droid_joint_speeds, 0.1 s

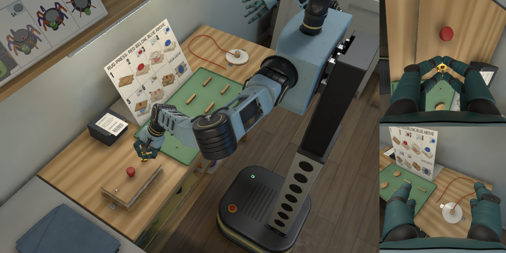R joints -16 31 45 131 81 -84 63, 417 -350 299, 69 46 -56, 52 -85 -5, 112, tips 19 -66 131, 19 66 131, -19 66 131, -19 -66 131. L joints 5 102 -35 122 -121 50 57, 399 447 134, 32 19 -93, 92 18 35, 0, tips 19 6 130, 19 -8 130, -19 -7 131, -19 7 131. Torso joints 769. Base. Camera -142 972 1141, 36 -54 -76, -83 -55 0

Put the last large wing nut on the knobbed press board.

[0.00, 0.00, 0.00, 0.00, 0.00, 0.00, 0.00, 0.00, 0.000, 0.000, 0.000, 0.000, 0.000, 0.000, 0.000, 0.000, 0.000, 0.000, 0.000, 0.000, 0.09, -0.36, 0.22, -0.72, 0.66, 0.39, 0.09, 0.99, 0.000, 0.000, 0.000, 0.000, 0.000, 0.000, 0.000, 0.000, 0.000, 0.000, 0.000, 0.000, 0.000, 0.000, 0.000, 0.00]
